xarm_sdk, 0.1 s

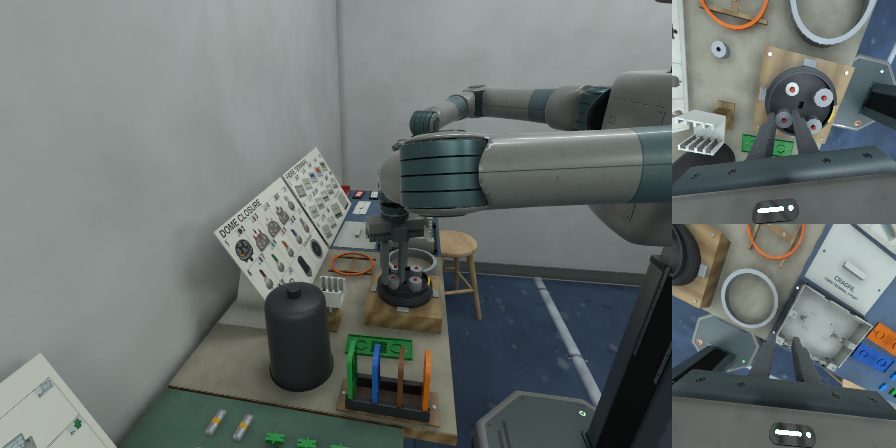R 505 -303 168, 0 0 -100, 34 -94 0, 30. L 563 34 104, 0 0 -100, -94 -35 0, 29. Base. Camera 522 797 601, 21 -89 -41, -98 -21 -4
right.set_servo_cartesian([504.5, -303.2, 167.9, -180.0, -0.2, 19.7])
right.set_gripper_position(198)
left.set_servo_cartesian([563.3, 33.8, 104.5, 179.8, -0.2, -69.3])
left.set_gripper_position(192)
base.move(0.0, 0.0, 0.0)

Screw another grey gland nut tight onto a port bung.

left.set_servo_cartesian([563.6, 34.8, 103.6, 180.2, -0.1, -69.7])
left.set_gripper_position(265)
base.move(-0.1, -0.1, 0.0)
